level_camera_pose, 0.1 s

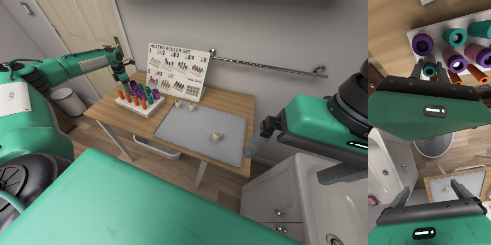R 179 213 82, -1 100 1, -92 -1 38, 110. L -368 481 675, 1 100 0, 61 0 -79, 36. Camera 560, 0 77 63, 100 0 0
R545553270499600501408499538110 L408620419501600500561500421036

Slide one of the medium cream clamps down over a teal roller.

R545553271 L408621419501600500561499421047
